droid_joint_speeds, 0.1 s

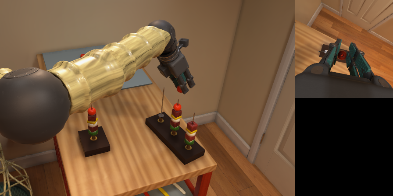R joints 126 60 54 109 85 56 42, 806 -344 245, 51 8 -86, 15 -99 0, 25. Torso joints 631. Base. Camera 305 -1060 803, 37 72 -59, 91 -42 5

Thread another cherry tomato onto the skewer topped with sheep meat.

[0.04, 0.25, -0.08, -0.17, 0.11, -0.02, -0.45, 0.79, -0.002, 0.000, 0.000, 0.00]
